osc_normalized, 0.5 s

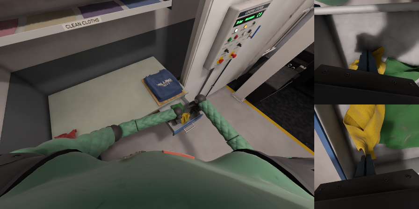R 594 -335 757, -5 8 -100, 85 53 0, 3. L 525 -190 705, 3 -11 -99, 96 29 0, 2. Base. Head 0 58. Camera 128 -5 1666, 52 0 -85, 0 -100 0

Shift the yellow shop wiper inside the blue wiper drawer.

[0.019, -0.013, 0.075, 0.000, 0.000, 0.000, 1.00, -0.031, 0.038, 0.235, 0.001, 0.001, 0.119, 1.00, 0.000, 0.000, 0.000, 0.000, 0.000]
